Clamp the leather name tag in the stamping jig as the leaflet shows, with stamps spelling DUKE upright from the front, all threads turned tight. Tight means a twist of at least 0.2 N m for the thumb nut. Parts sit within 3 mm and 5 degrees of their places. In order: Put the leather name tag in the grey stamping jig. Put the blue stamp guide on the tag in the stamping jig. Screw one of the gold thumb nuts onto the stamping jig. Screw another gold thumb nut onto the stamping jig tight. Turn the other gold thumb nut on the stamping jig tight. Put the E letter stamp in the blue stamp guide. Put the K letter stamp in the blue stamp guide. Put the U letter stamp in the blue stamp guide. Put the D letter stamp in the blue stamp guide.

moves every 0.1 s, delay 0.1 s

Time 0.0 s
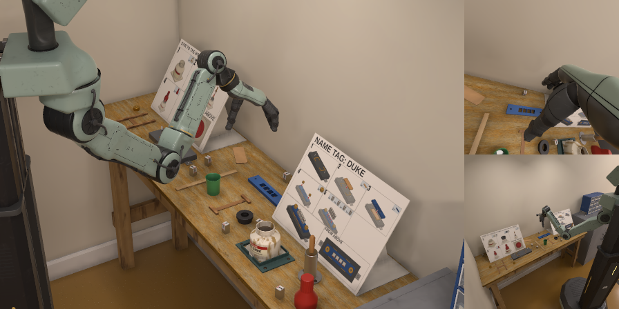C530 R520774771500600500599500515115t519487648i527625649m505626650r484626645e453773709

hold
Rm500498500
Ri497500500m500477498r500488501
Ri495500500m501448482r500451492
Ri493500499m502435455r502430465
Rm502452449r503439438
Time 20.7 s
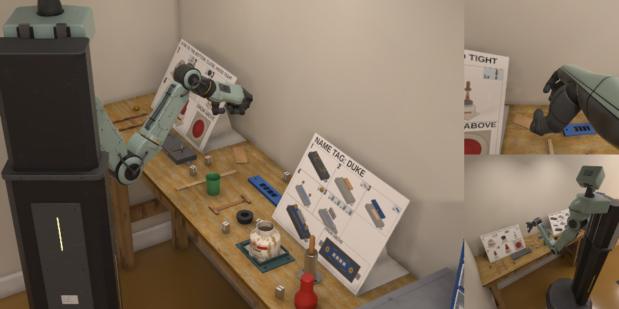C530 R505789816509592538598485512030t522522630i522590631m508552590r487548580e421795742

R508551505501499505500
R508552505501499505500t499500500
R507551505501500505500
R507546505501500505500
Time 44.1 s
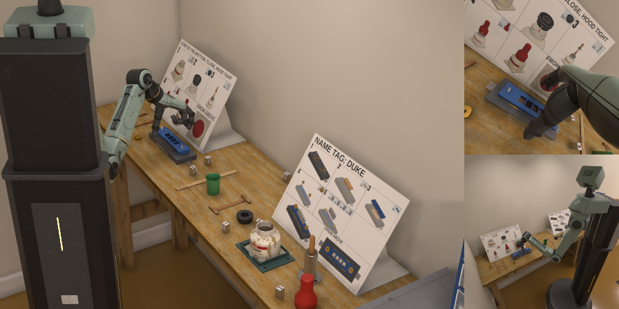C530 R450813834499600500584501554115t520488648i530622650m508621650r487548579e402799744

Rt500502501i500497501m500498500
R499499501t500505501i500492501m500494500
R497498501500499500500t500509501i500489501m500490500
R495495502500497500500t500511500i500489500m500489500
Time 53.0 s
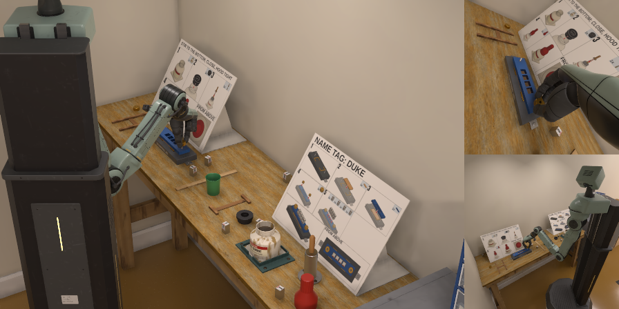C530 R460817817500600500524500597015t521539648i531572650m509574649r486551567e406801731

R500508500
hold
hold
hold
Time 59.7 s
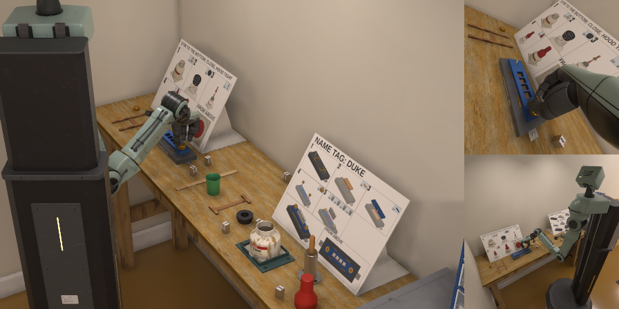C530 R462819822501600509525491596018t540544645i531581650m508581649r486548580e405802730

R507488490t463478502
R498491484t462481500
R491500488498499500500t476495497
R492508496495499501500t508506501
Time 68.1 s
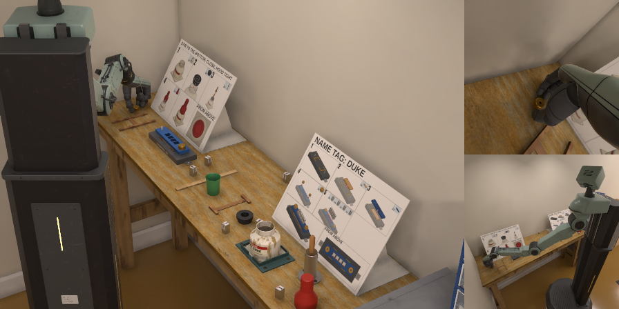C530 R408830909500600500549500587038t519527649i531585650m508585650r486548580e394766794

Rt500505500i500495500m500495500
Ri500495500
Rt500505500i500495500m500495500
Rt500505500i500495500m500495500
Ri500495500m500495500
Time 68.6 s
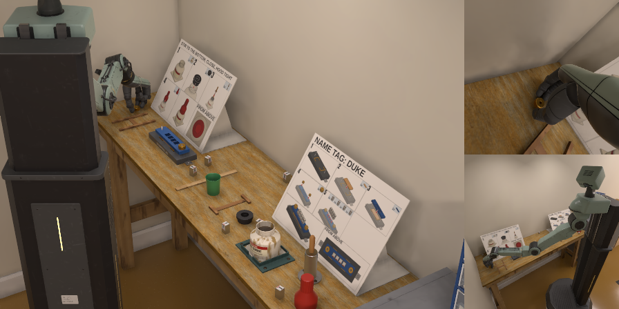C530 R408829909500600500549500587029t519531649i531579650m508579650r486548580e394766794

Rt500505500i500494500m500495500
Rt500505500i500494500m500495500
Rt500506500i500494500m500495500
Rt500502500i500499500m500499500
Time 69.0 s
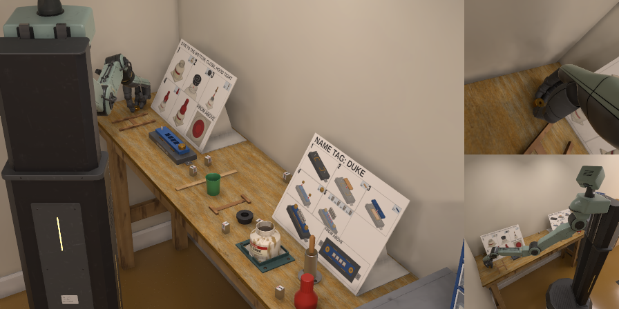C530 R408829909500600500549500587020t519534649i531573650m508574650r486548580e394766794

Rt502516495i499493497m500494497r500500498
Rt503530489i497487495m499488494r500500496
Rt505540483i497481492m499483491
Rt505538484r500500496
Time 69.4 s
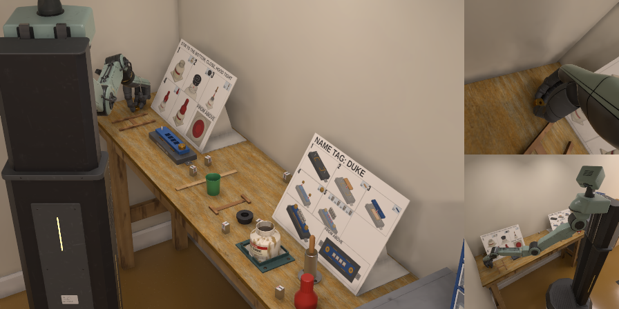C530 R408830909500600500549500587015t519538648i531572650m508573649r486548576e394766794

Ri496480492m499482491r500500497
Rr500500497
Rr500501497
R500500500
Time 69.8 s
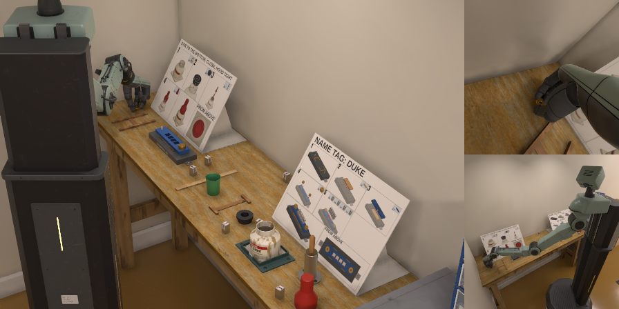C530 R408830909500600500549500587015t519538648i530572650m508573649r486549573e394766794

R500495500i497480492r500501497
R500489499500501500500
R501482498500506500500r500501497
R501479496500510500500
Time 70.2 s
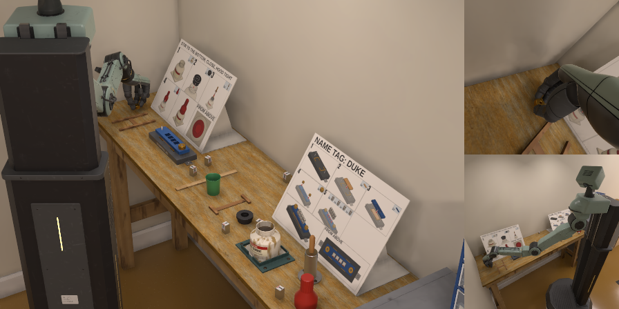C530 R408825908500600500552500585015t519538648i531571650m508573649r486550569e394766794

R501479494500513499500
R501482491500515499500t504537484r500501499
R502489488499515500500
R503497486499513500500
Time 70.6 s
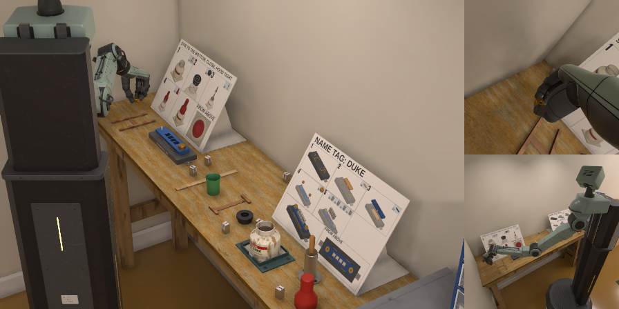C530 R409818905500600501567499574015t519538648i531571650m508573649r486551568e392767793

R502501489499509500500
R501501493499505500500
hold
R500500499500501500500
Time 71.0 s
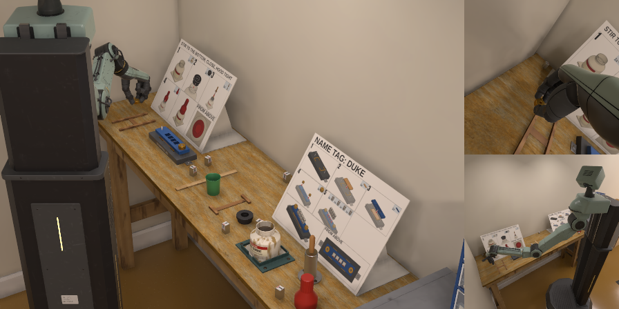C530 R410818901500600500576500566015t519538648i531571650m508573649r486551568e390769792

hold
hold
hold
R502498498500498500500
R503496494500495500500
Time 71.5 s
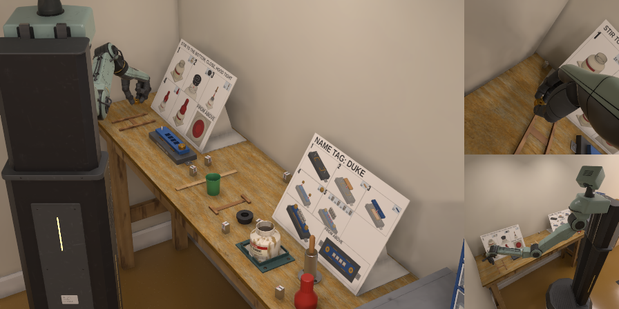C530 R410818901500600500576500565015t519538648i531571650m508573649r486551568e391769791

R506493489499491500500
R509489485500487500500
R511487482500484500500
R511487480499482500500
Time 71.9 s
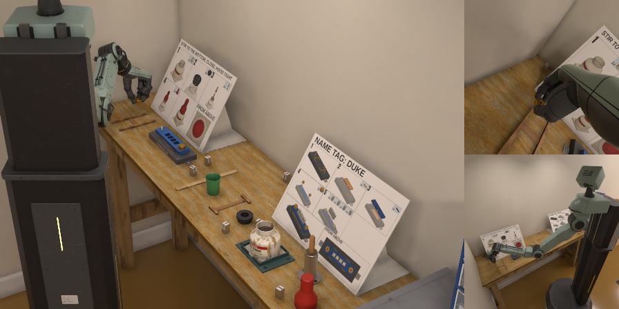C530 R413814896500600501564499577015t519538648i531571650m508573649r486551567e394777784

R512488479499482500500
R512490479500482500500
R513492478500482501500
R513493478499482501500
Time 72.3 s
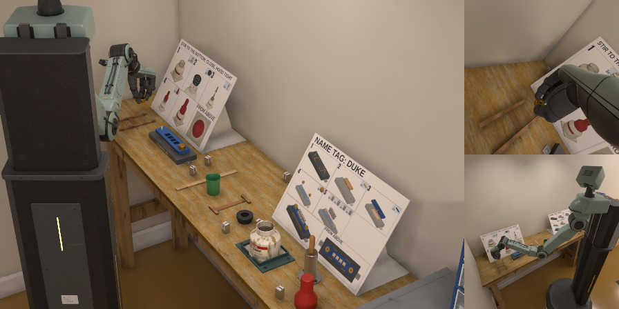C530 R417810888501600500543499590015t519538648i531571650m508573649r486551567e398782778

R513495478499482501500
R513497477499482501500
R514499477500482500500
R514500476500482500500
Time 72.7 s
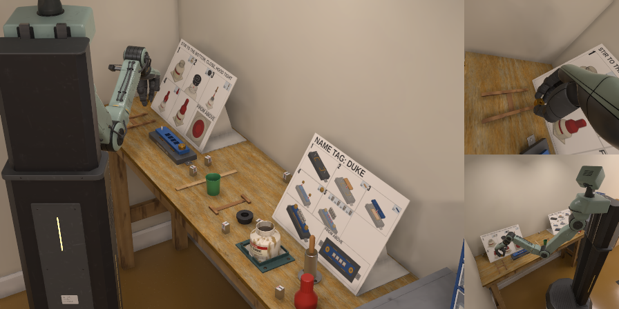C530 R423807878500600500517500599015t519538648i531571650m508573649r486551567e404786771

R514501476499483501500
R514501477499482501500
R514502477499482501500
R514503476499482500500
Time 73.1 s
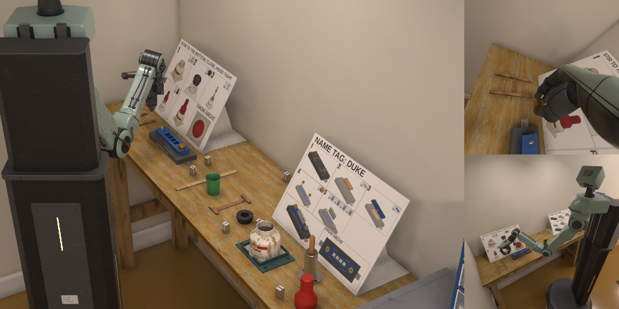C530 R429807867501600501489499599015t519538648i531571650m508573649r486551567e410788765

R514504477499482500500
R514504477499483501500
R513505479499484501500
R511507481499486500500
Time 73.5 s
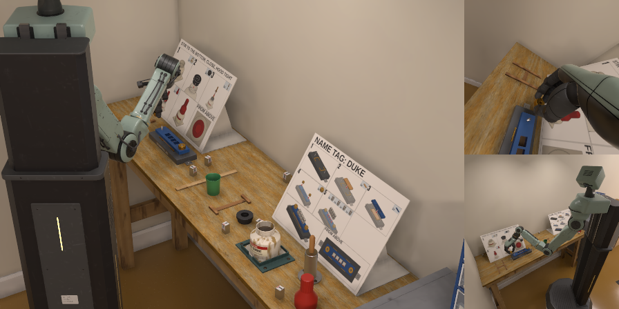C530 R436809856501600501459499591015t519538648i531571650m508573649r486551567e417789761

R507510488499491500500
R503511495499496501500
R500507498
R500502500499500500500
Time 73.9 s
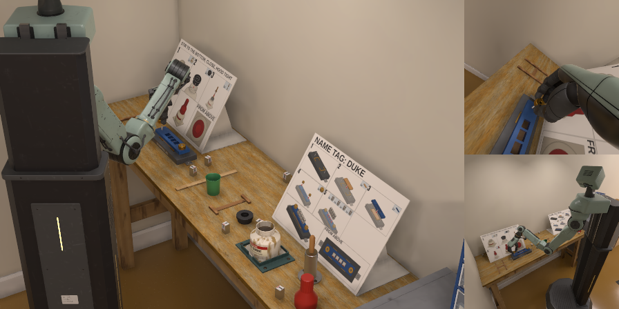C530 R439813851500600500449500586015t519538648i531571650m508573649r486551567e418789760

R500500500
hold
hold
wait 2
R500504500
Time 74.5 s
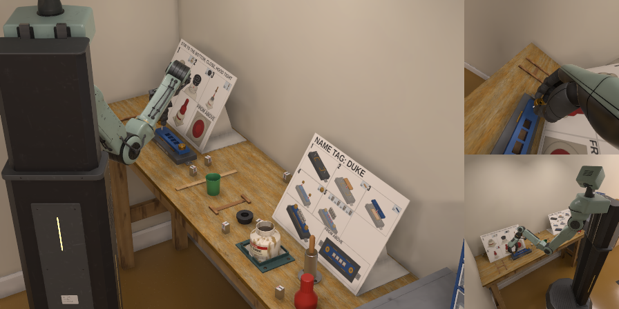C530 R439814851500600500449501586015t519538648i531571650m508573649r486551567e418789760

R501508500
R501509500
R500509500501500500500
R500508500t504536485i496480492m499481491
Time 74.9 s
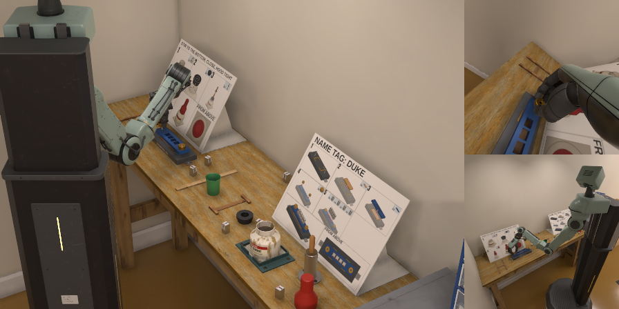C530 R439817851500600500449500586015t519538648i531571650m508573649r486551567e417790759

R500506500
R500503500
hold
hold
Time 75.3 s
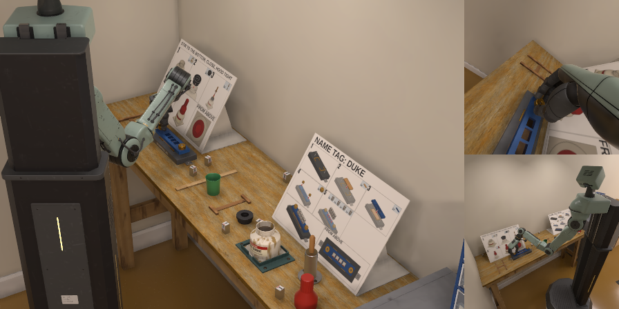C530 R439819851500600500449500586014t519538648i530571650m507572649r486551567e417790758

Rt502519494i499490497m501490496
Rt500501500i500499500m500499500
Rt500499500i500501500m500501500
R500502500
Rt500500499i499501500m500501500
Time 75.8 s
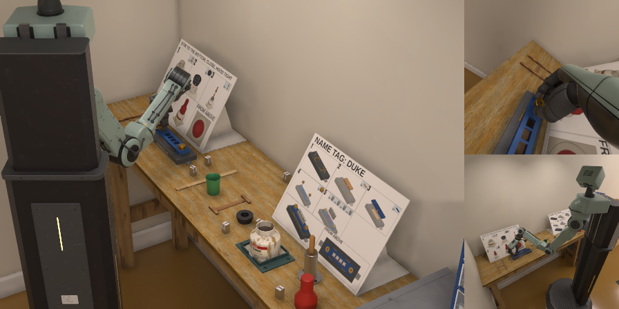C530 R439819851500600501449500586018t519536649i531573650m507573650r486551567e417790758

Rm500501500
Rt500496500i499505500m500505500r500500501
Rt500494500i500509499m500509500r500498506
Ri500509499m501508500r500499506
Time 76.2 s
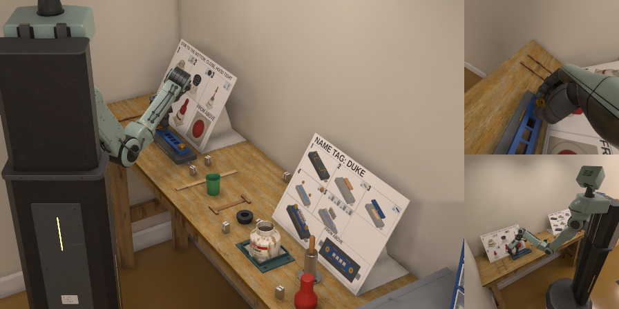C530 R439819851500600500449500586027t519532648i530578650m507579650r486551569e417790758

Rt501498500i501504500m501503500r500499506
Rr500499506
Rr500499505
R495499502502500501500t500501500i500499500r500499504
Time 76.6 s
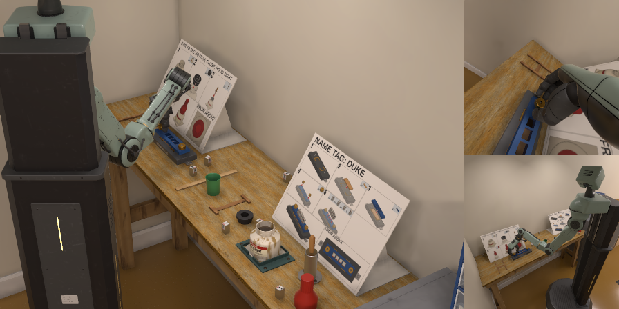C530 R439819851500600500449500586033t520530648i531582650m508582650r486549577e417790758

R485498504506500504500
R481498508507500504500
R484499514t500503500r500500501
R492500518t499506500
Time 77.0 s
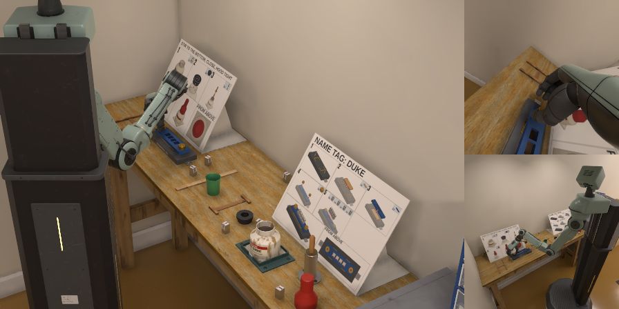C530 R432819854496600507449492586037t522526649i531581650m508582650r486548579e415792756

R503500520t498507499
R513500516t496506499
R520500508t492503499
R520501497t492498500
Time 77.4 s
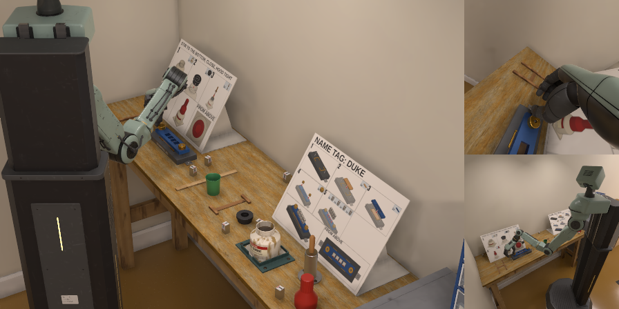C530 R434818861496600507449492586025t524538648i531581650m508582650r486549580e416789761

R517501487t493493501
R508501481t496490502
R498502480t500487502
R488502484t504489502
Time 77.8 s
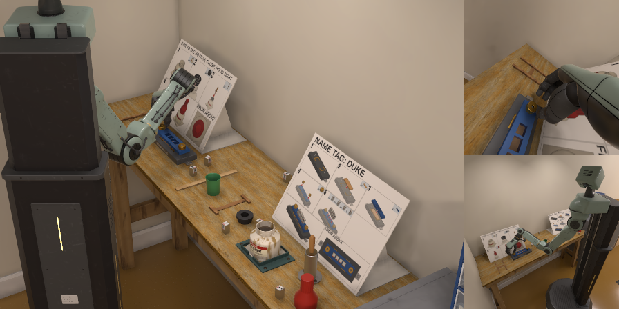C530 R440818856496600508449491586027t512535647i531581650m508582650r486549580e419789759

R481501492t507494501
R481500503t507499501
R485500512t506503500
R493501517t503506500
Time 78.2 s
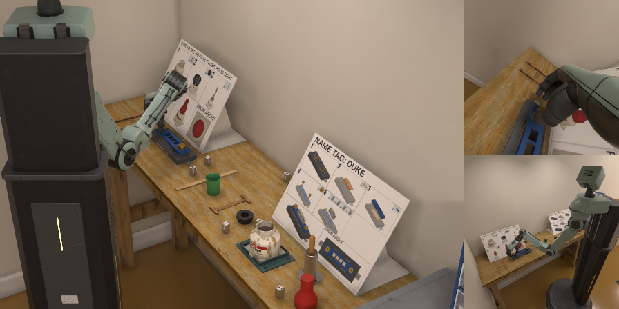C530 R433819854496600508449491586041t519522650i531581650m508582650r486549580e415792755

R503500519t501510499
R513500515t497509499
R519500508t493509499
R521500499t490503500
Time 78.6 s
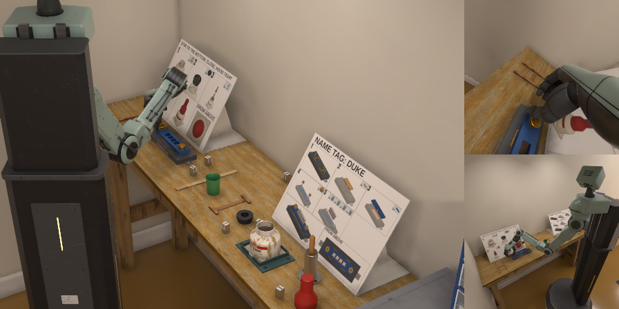C530 R434819860496600507449491586028t529535648i531581650m508582650r486549580e416789760

R518501489t489496500
R510502482500499500500t491489501
R499502478t494485503
R489502482t500482504
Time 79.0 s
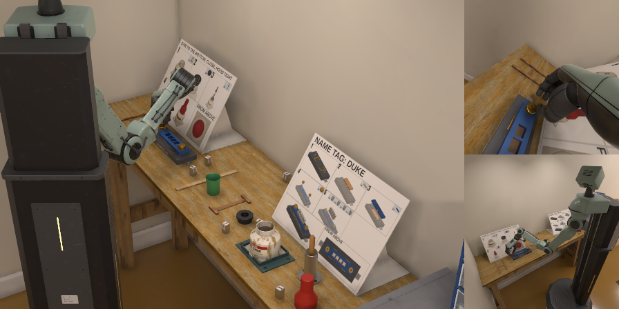C530 R440818857496600508449491586020t513542645i531581650m508582650r486549580e419789760

R481504490t506485503
R480504502t510492502
R484501512t509500501
R492500517t507506500
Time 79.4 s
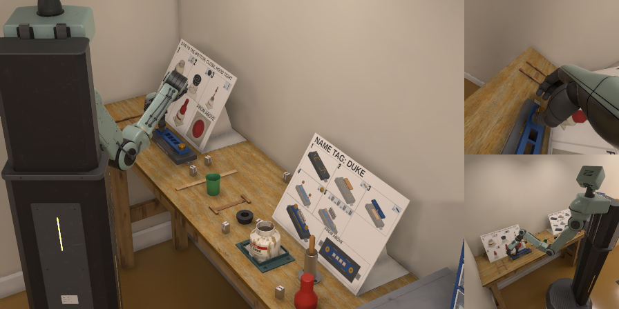C530 R433819854496600508449491586044t517519650i531581650m508582650r486549580e415792756

R502501519t504511499
R512500516t499514498
R519500509t494513498
R522500500t491508499
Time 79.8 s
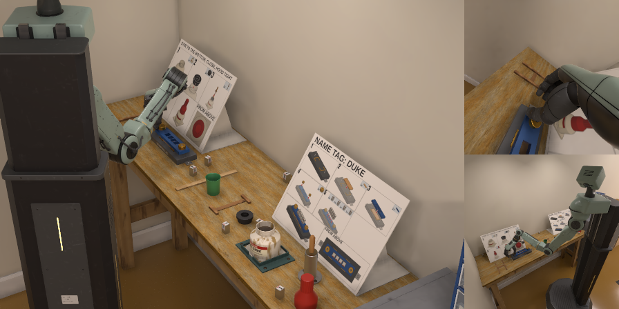C530 R433819860495600507449492586032t533530648i531581650m508582650r486549580e416789760

R520500489t489500500
R511502481t487492502
R501501478t488484504
R491500481t494477505
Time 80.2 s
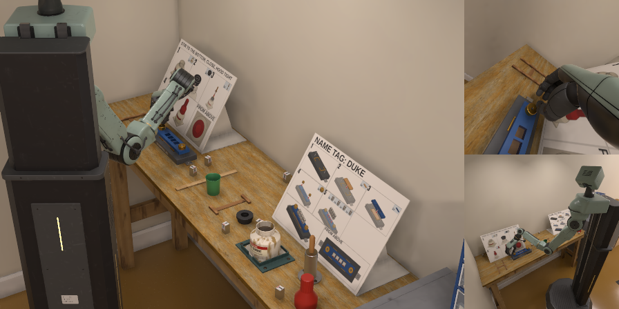C530 R439818857496600508449491586013t515550643i531581650m508582650r486549580e419789759

R482503488t501475505
R480507499t505478504
R483509510t510485504
R490509517t514491503
